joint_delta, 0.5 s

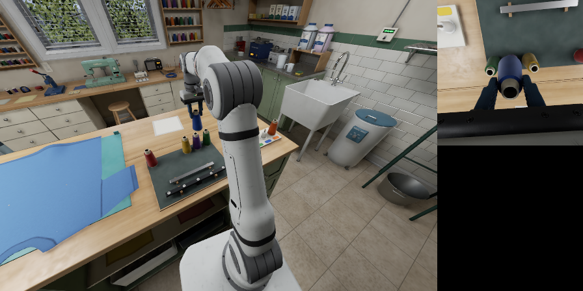R joints -1 23 78 0 79 -10, 624 12 1159, 0 1 -100, -18 98 1, 39. Torso joints 495. Base. Camera 2 122 1531, 69 -25 -68, -34 -94 0

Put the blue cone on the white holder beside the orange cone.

R627507515497479374495 B500500500
